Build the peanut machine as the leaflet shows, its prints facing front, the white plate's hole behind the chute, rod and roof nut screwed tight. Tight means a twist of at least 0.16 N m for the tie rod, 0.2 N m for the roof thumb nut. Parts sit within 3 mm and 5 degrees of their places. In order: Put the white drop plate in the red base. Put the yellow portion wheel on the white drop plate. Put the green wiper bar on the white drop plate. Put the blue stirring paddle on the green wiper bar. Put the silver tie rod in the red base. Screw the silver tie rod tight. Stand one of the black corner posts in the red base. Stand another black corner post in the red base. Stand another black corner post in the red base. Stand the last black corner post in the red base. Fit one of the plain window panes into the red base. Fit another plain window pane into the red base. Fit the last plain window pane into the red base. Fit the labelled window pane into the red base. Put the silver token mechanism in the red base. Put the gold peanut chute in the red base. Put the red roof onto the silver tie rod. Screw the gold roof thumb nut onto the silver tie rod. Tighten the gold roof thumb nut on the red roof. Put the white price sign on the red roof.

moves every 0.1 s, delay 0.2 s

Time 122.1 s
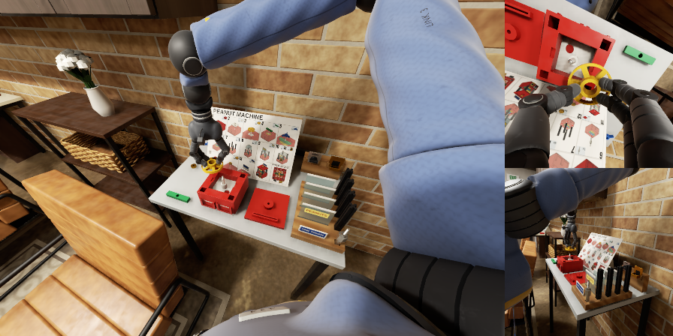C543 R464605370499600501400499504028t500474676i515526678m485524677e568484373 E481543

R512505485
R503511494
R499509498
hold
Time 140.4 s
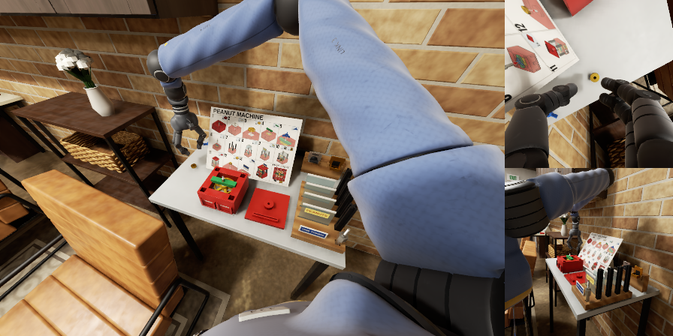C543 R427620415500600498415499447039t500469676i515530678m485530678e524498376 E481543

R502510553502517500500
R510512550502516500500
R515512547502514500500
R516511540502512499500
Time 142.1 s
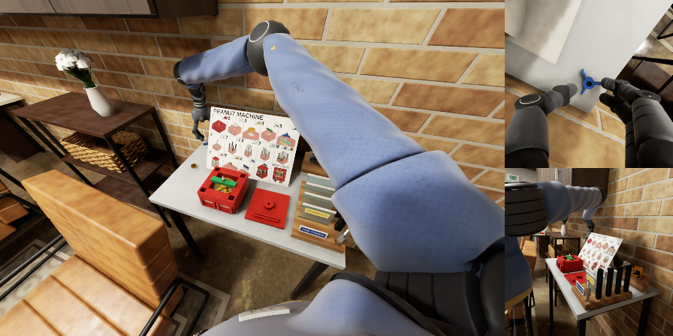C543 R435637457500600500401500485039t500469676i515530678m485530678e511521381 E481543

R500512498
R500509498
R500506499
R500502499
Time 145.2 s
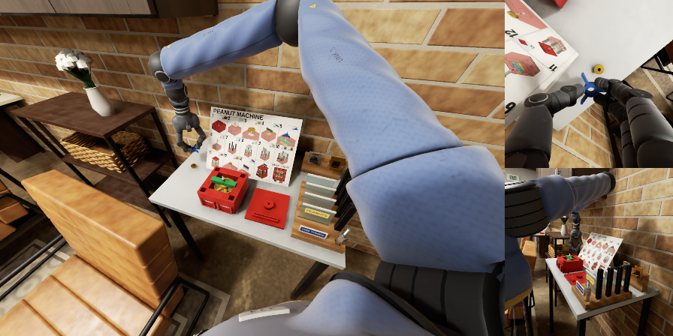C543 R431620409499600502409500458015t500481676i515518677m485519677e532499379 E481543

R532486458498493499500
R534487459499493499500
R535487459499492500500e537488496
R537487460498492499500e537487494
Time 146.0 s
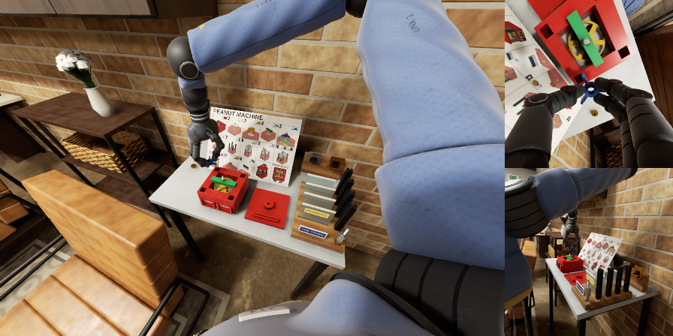C543 R462608372499600501422500438015t500481676i515518677m485519677e564486374 E481543

R523496474498495499500e522499496
R513505485e511504501
R504512494
R499509499
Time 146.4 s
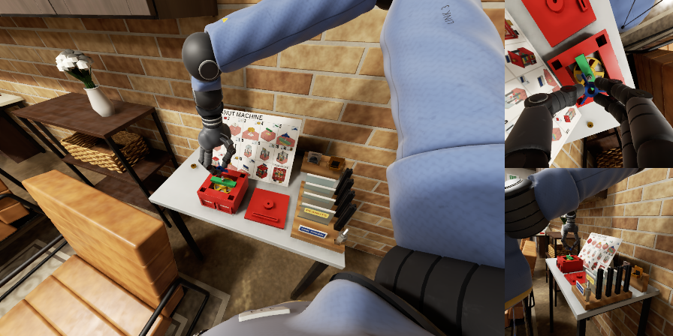C543 R471609364499600500425499433015t500481676i515518677m485519677e573485373 E481543

hold
R500499498
hold
hold
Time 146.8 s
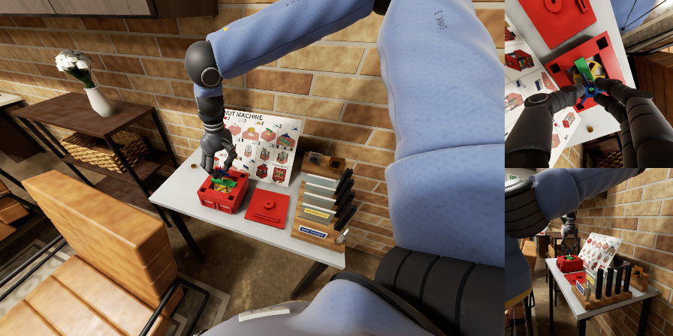C543 R471611363499600500425499433015t500481676i515518677m485519677e573486373 E481543

hold
R500502499
R501504499499501500500
R501506499
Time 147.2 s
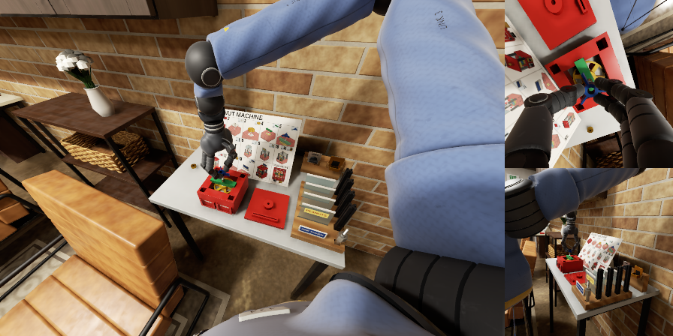C543 R471611364499600500425499433015t500481676i515518677m485519677e573487374 E481543

R500507499
R499507499
R499505499
R499502499
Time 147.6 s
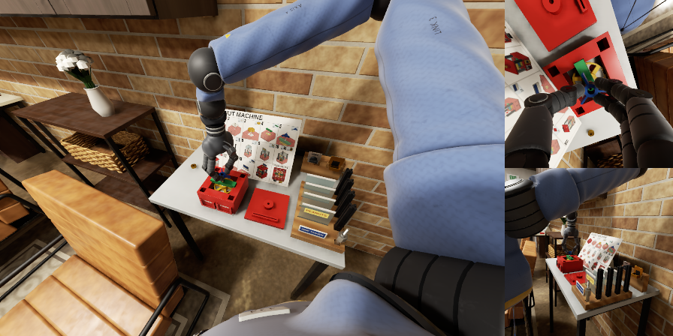C543 R471615364499600498425498434015t500481676i515518677m485519677e573489375 E481543

hold
hold
R500499498
hold
hold
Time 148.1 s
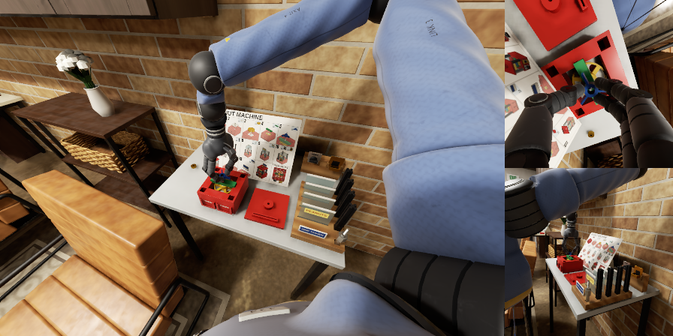C543 R471616364499600499425498434015t500481676i515518677m485519677e573490375 E481543

hold
R499501499
R499502500
R499503500
R499503499
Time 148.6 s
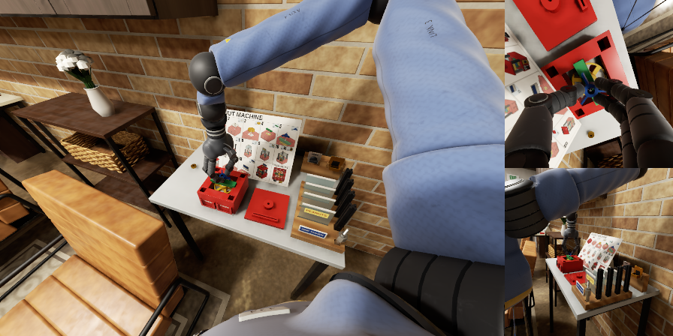C543 R471616364499600499425498434015t500481676i515518677m485519677e572490376 E481543

R499503498501500501500
R499503498
R500502499
hold
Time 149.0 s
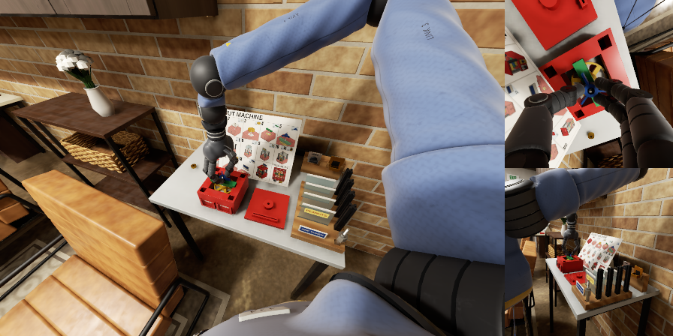C543 R471618364498600499425498434015t500481676i515518677m485519677e572492376 E481543

Rt500506498i500494498
hold
hold
R499502499
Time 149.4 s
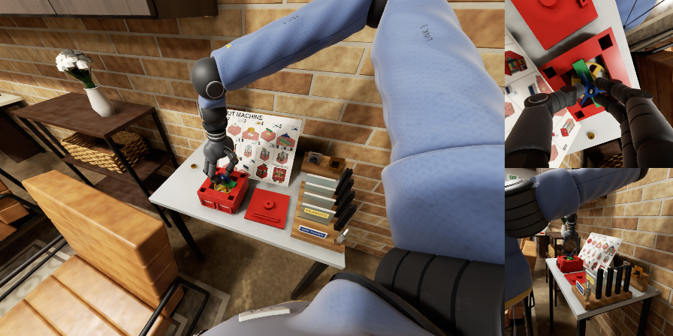C543 R471619364498600499425498434015t500481676i515518677m485519677e573492376 E481543

R499505499
R499506499
R500505499
R500503498e499501500
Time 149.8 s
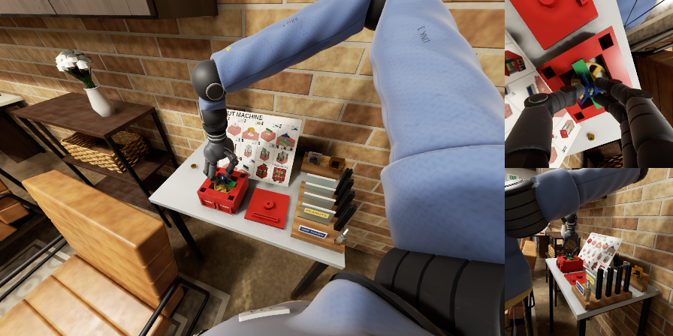C543 R471621364498600499425498434015t500481676i515518677m485519677e572493377 E481543

hold
hold
hold
Rt500503499i500497499m500497499
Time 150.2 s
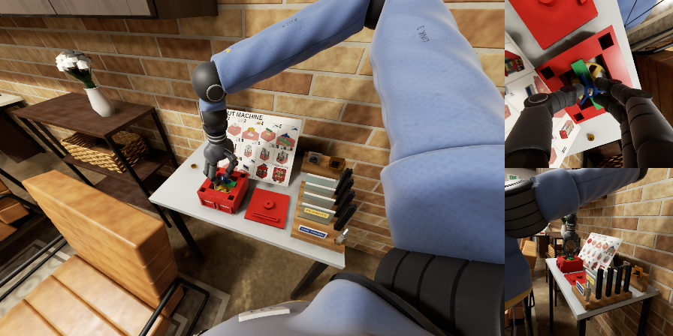C543 R471621364498600499425498434015t500480676i515518677m485518677e572493377 E481543

Rt500499500i500499500m500499500
R500502499t500498500i500502500m500501500
R500502499500500499500t500498500i500503500m500503500
Rt500497500i500504500m500504501
R500500499m500504501
R500489498m500505502
R500479498
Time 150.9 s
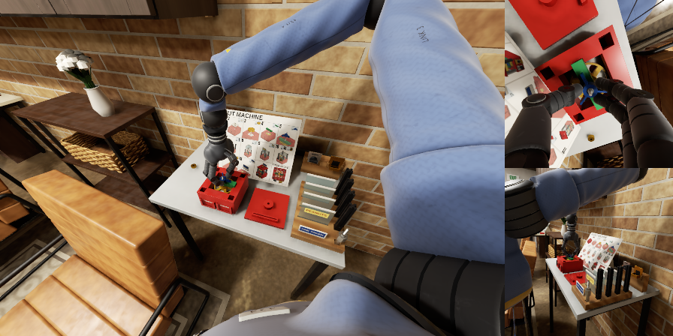C543 R471621364498600499425498434021t500477676i515521677m485520676e572493377 E481543

R499476498t500499500i500501500m500501501
R499480499i500502500m500501500
R499488499t500499500
Rt500499500m500501500
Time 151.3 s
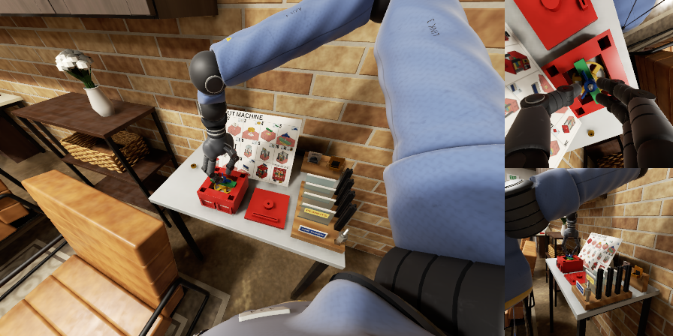C543 R471613364498600499425498434025t500476676i515522677m485524678e574488374 E481543

Ri500501501
hold
R499497499
R499485498e504492495
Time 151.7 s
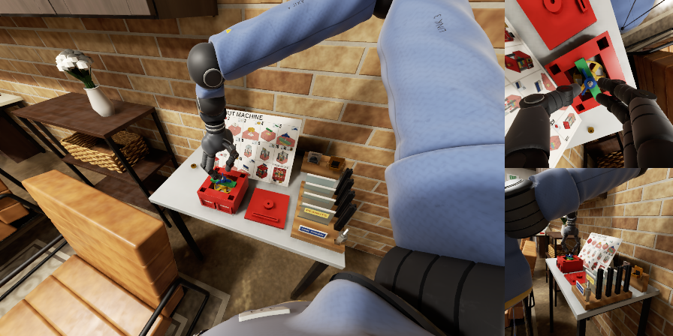C543 R471612364499600499425498434027t500475676i515524678m485524678e574488374 E481543

R500472498e507485490
R500458498e510479486
R499450499e510476484
R498446499e509475482
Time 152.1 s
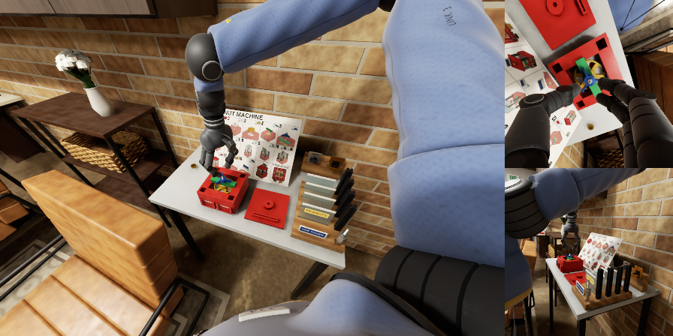C543 R471603364498600499425498434027t500475676i515524678m485524678e576481370 E481543

R499448499e508474480
R499454499e504467474
R498461499e502468475
R498470499e501480484
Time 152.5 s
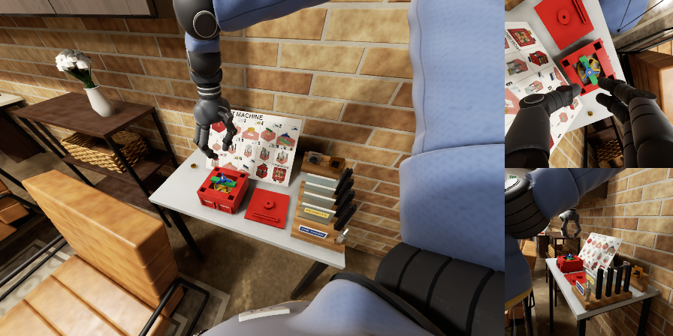C543 R471581364498600499425498434027t500475676i515524678m485524678e580468360 E481543

R499480499e502490492
R500489500
hold
hold
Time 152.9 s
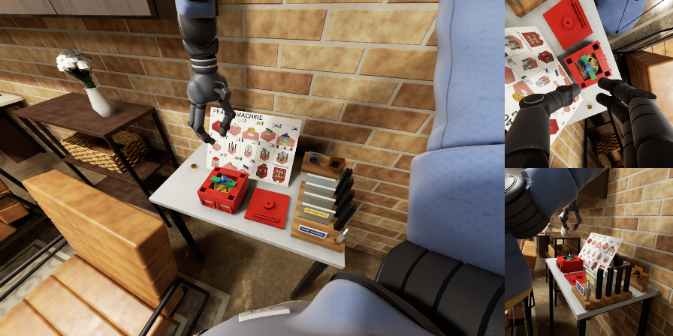C543 R471570364498600499425498434027t500475676i515524678m485524678e580461355 E481543

hold
hold
hold
B499502497
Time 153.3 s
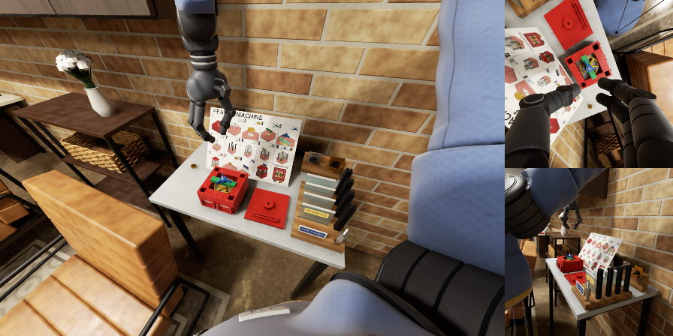C543 R471569364499600499425498434027t500475676i515524678m485524678e580461355 E481543

B495506486
B488513472
B482520458
B478526446
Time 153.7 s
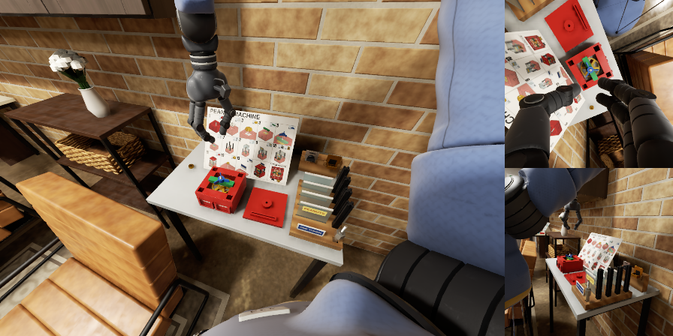C544 R471570363499600499425498434027t500475676i515524678m485524678e578461356 E481543

B475530437
B473533431
B472534429
B472534430
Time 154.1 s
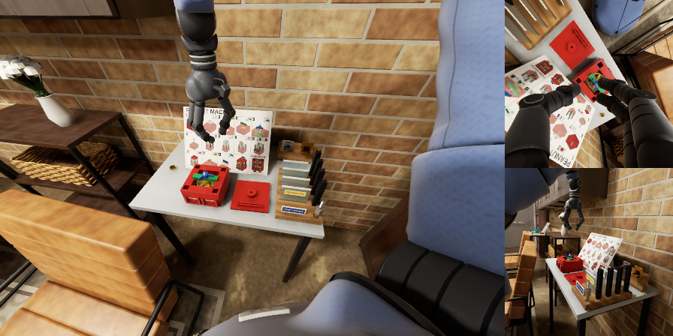C543 R471569364499600499425498434027t500475676i515524678m485524678e579461355 E481543

B474532435
B477528443
B481522454
B487516468
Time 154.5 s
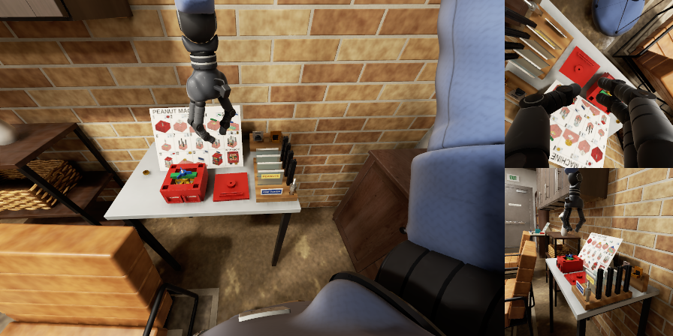C543 R471569365498600499425498434027t500475676i515524678m485524678e579462356 E481543

B493510483
hold
hold
hold
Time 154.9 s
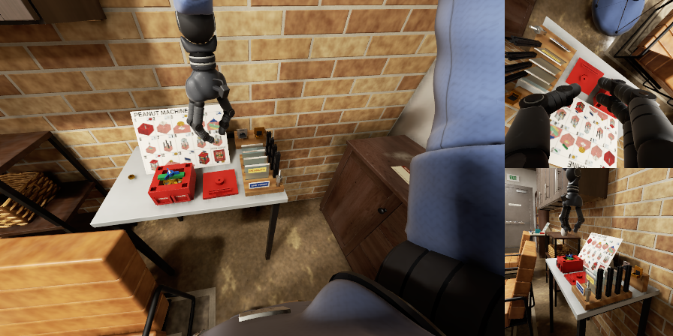C543 R469569365498600499425498434027t500475676i515524678m485524678e577462356 E481543

hold
hold
hold
hold
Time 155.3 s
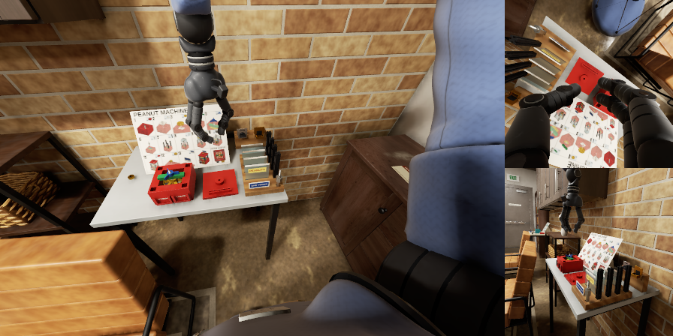C543 R469569365499600499425499434027t500475676i515524678m485524678e575461356 E481543

hold
E502500
E518495
E545487
E572480
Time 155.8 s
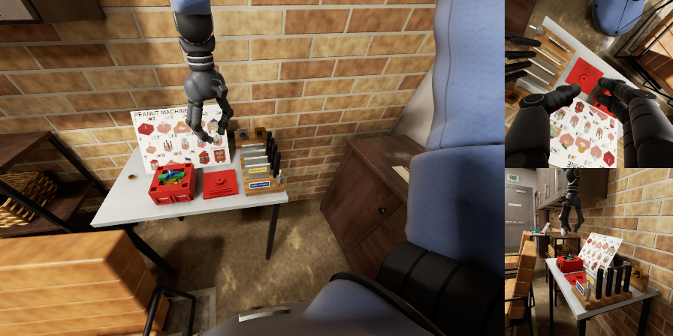C543 R470569365499600499425499434027t500475676i515524678m485524678e576461355 E482543

E582478
E569481
E542488
hold
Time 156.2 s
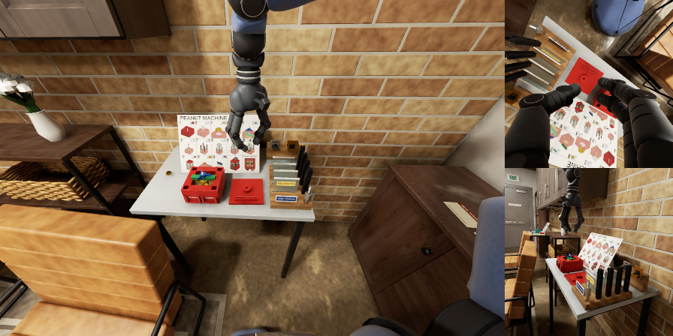C538 R515571367498600500408499462027t500475676i515524678m485524678e612463324 E500538

hold
hold
hold
hold
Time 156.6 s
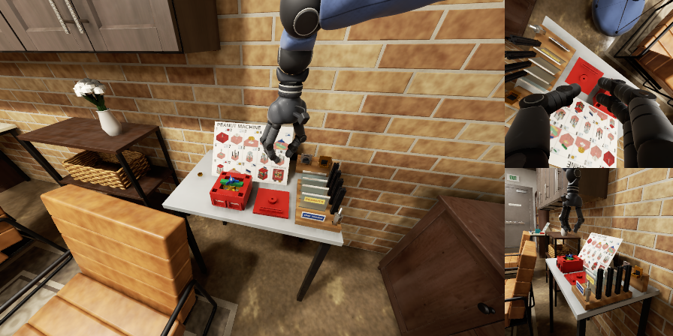C537 R524572365498600500405499468027t500475676i515524678m485524678e619464316 E504537

hold
R508508498500503500500t500492501i500507500m500507501
R519515495500506500500
R530522493500508500500t500494500m500506500
R535527492500510499500e539519487
R538529491500511499500e540520484
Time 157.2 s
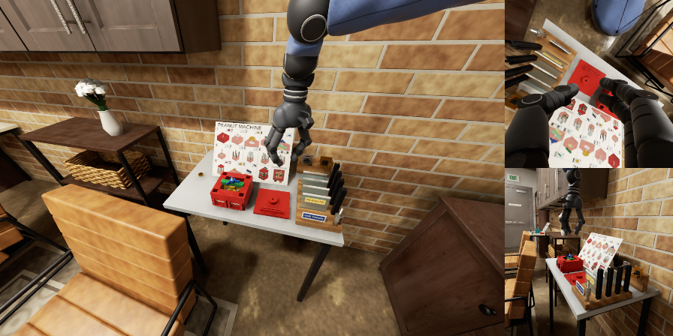C537 R532578363498600500403499476040t500467677i515531678m485530678e627468315 E504537

R538529490500511499500e542523483
R539530489499511499500e542526483
R539530490499512499500e542527481
R539530491500512499500e541527479
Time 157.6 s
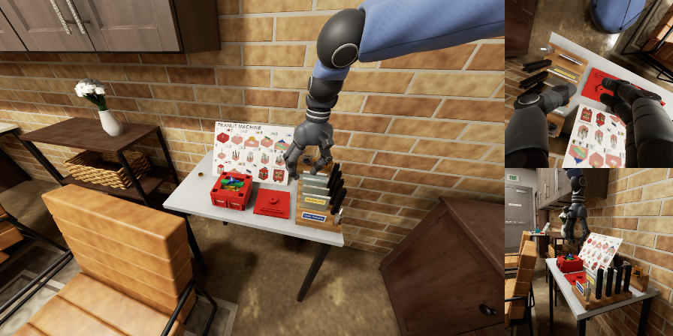C537 R549591359499600500400499492042t500467676i515531678m485531678e641477310 E504537

R539529490500511499500e540527477
R538528490500511499500e538528476
R535527491500510499500e535528476
R530524492500509499500e531525478
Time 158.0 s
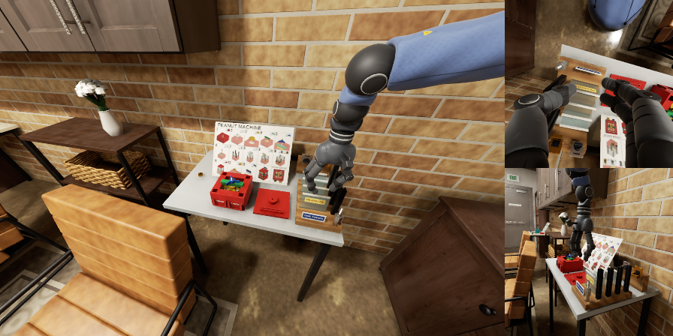C537 R565602355499600500400499508042t500467676i515531678m485531678e656488303 E504537

R525519493500508499500e525521480
R518514496500506499500
R513510498500504499500
R506505500
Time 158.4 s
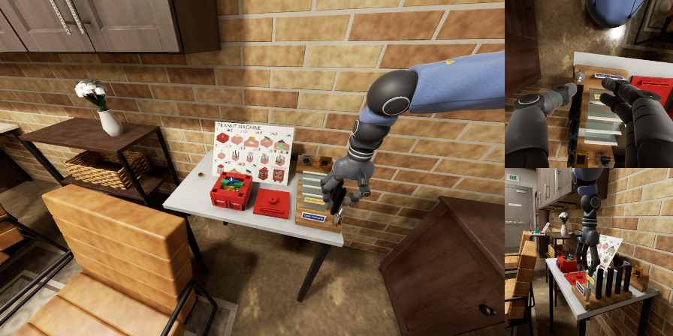C537 R578612351500600500402500521042t500467676i515531678m485531678e665496297 E504537

R501502500
hold
hold
hold
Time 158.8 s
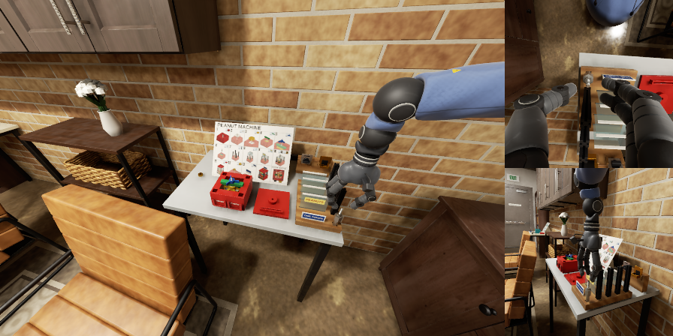C537 R581614351500600500403500524042t500467676i515531678m485531678e666497296 E504537

hold
hold
R499501502
R499502503
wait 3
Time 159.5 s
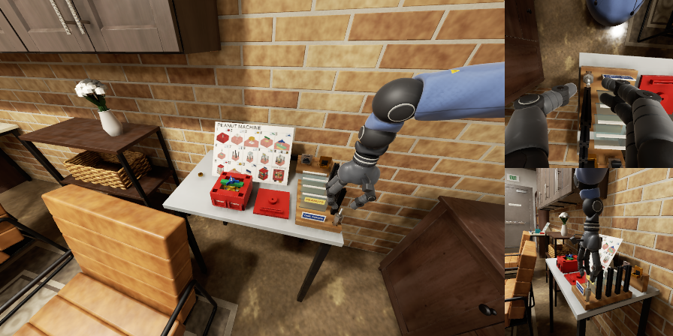C537 R581614351500600500403500523042t500467676i515531678m485531678e666497296 E504537

R500509501
R500519501
R501526501e511518498
R501526502501499501500e509517497
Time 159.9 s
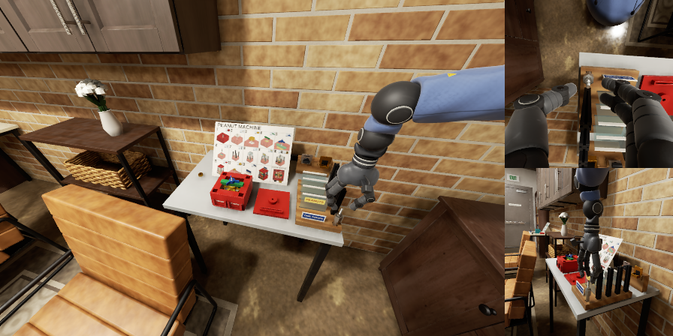C537 R581618351500600500403500523042t500467676i515531678m485531678e666500298 E504537

R500523501
R500519501501500500500
R499516501
R499513501
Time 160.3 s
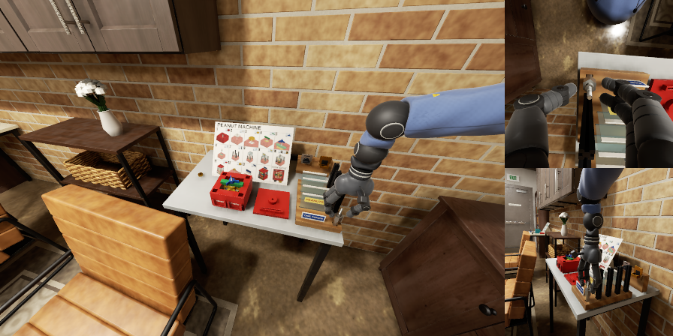C537 R582628351500600501403499523042t500467676i515531678m485531678e667504300 E504537

hold
R499502501
hold
hold
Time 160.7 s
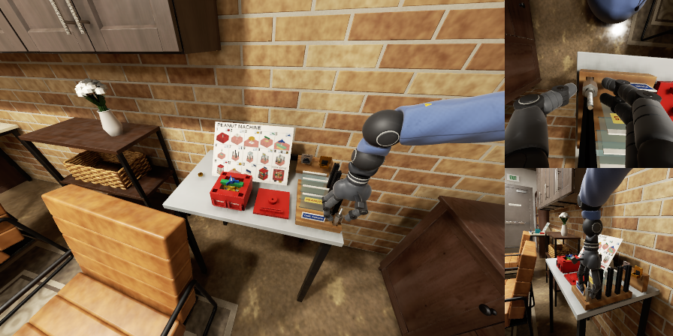C537 R581632351500600501403499523042t500467676i515531678m485531678e667506302 E504537

Rt500504500i500495500m500496500
Rt500512500i500487500m500488500
hold
Rt500512500i500488500m500488500
Rt500505500i500494500m500495500
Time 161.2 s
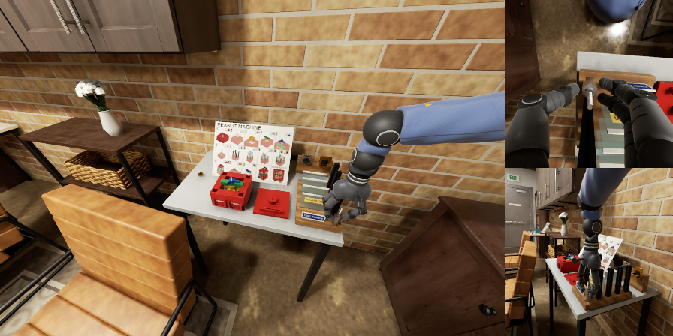C537 R581632351500600501403499523021t500477677i515521679m485521678e667506302 E504537

Rt500499500i500499499m500495500
Rt500505498i500494497m500498499
Rt500513495i500489496m500493497
Rt500520492i500484494m500489495
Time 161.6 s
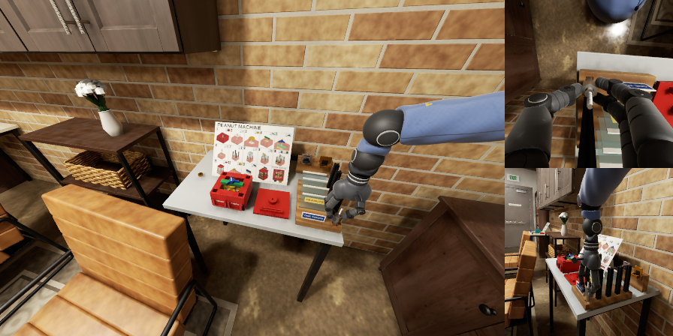C537 R582632351500600501403499523018t500478677i515520679m485516678e667506302 E504537

R499499501t500520491i500482493m500488495
R499490501t500513495i500486495m500493497
R498479501
R496473502500497500500e504489485
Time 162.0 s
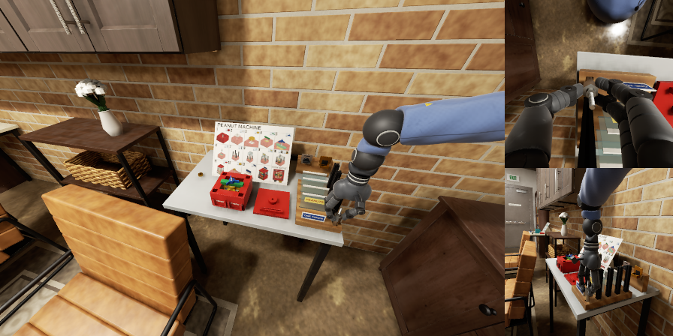C537 R582629351500600501403499523014t500481676i515520679m485515677e667506301 E504537

R491471503500493500500t500513495i500485495e501485487
R483468506499488500500t500515494i500484494m500492497e495483495
R476467510499484500500t500517492i500482493m500490496e489482502
R470471513500482499500t500518492e484481508
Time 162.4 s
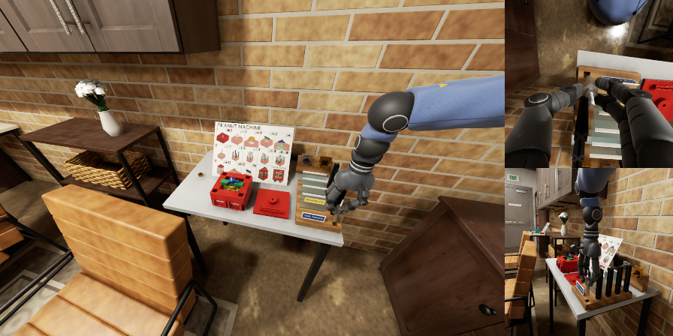C537 R578617352499600501401499513014t500481676i515520679m485515677e664498299 E504537

R465476515500481500500i500481493e479483513
R461481517499481500500m500489496e477484517
R459485519499482500500e474486520
R456489520499482500500e472488522
